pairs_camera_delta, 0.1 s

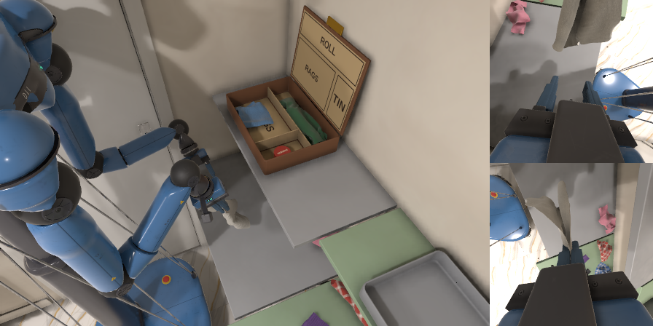R -65 133 1019, 37 47 80, 86 -51 -10, 6. L -139 72 1264, 46 87 18, -86 49 -15, 50. Base. Camera 1196, -5 -65 -75

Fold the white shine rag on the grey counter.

R: position x=+0 y=-1 z=-4 rotation rx=-1.7 ry=+0.9 rz=-0.7 grip=-6 | L: position x=+0 y=+11 z=+12 rotation rx=-5.9 ry=+1.5 rz=-0.2 | base forward=+0 left=+0 turn_left=+0.0
